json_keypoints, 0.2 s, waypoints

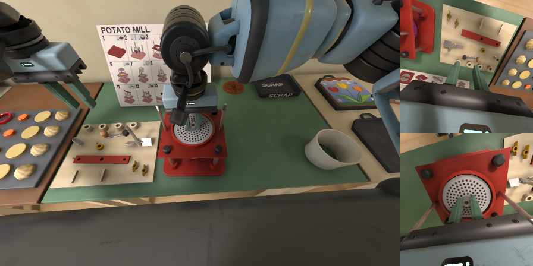R 420 -1 153, 1 -1 -100, 0 100 -1, 18. L 450 264 224, -1 -1 -100, 0 100 -1, 31. Base. Head -4 56. Camera 194 -5 451, 55 -4 -83, -7 -100 0
{"right": {"points": [419.0, 0.9, 272.6, 419.6, -19.6, 152.9, 419.6, 18.5, 152.4]}, "left": {"points": [451.7, 264.7, 344.2, 450.6, 289.3, 224.1, 450.4, 238.8, 224.3]}, "base": [0.0, 0.0, 0.000], "head": [-0.065, 0.984]}

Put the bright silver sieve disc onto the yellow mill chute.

{"right": {"points": [418.9, 0.9, 268.6, 419.6, -10.7, 148.8, 419.6, 9.6, 148.5]}, "left": {"points": [451.4, 264.4, 344.1, 450.5, 289.2, 224.0, 450.2, 238.7, 224.2]}, "head": [-0.065, 0.982]}
